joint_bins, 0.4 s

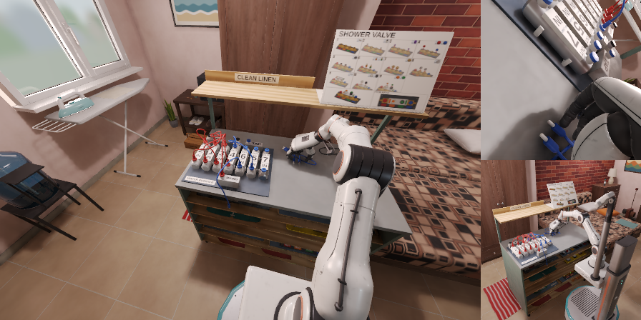R joints 8 48 63 14 75 -137, 788 -2 884, 24 -13 -96, 5 99 -13, 44, tips 21 22 174, 21 111 175, 9 62 105, -14 57 94, -31 55 84. Torso joints 470. Base. Head 14 43. Camera 22 175 1541, 71 17 -69, 23 -97 0

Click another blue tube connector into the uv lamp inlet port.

127 126 129 128 128 129 83 128 128 128 128 128 129 128 128 128 128 128 128 128 128 128 128 128 128 128 128 128
